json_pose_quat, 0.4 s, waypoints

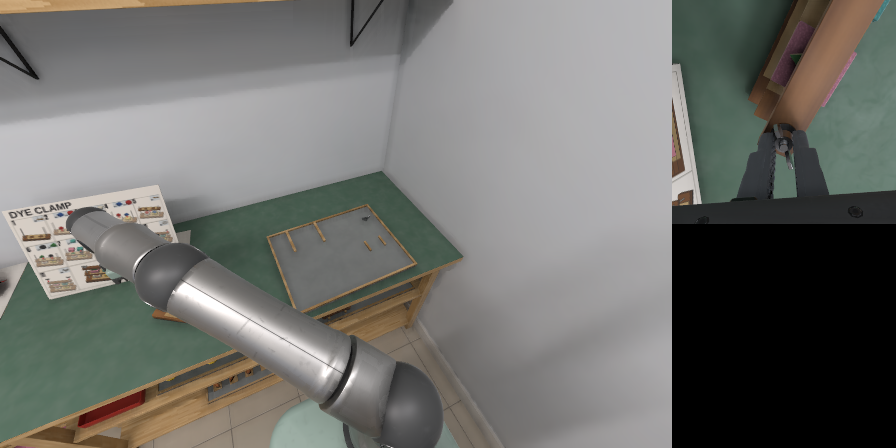R 585 455 916, 0 0 -100, -100 -1 0, 14. Base. Camera 7 118 1550, 64 -28 -72, -39 -92 0
{"arm": {"position": [0.585, 0.455, 0.916], "rotation": [0.000, -0.712, 0.702, 0.000], "gripper": 0.014}, "base": [0.000, 0.000, 0.000]}

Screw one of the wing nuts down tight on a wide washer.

{"arm": {"position": [0.586, 0.454, 0.917], "rotation": [-0.002, -0.379, 0.926, 0.000], "gripper": 0.000}}
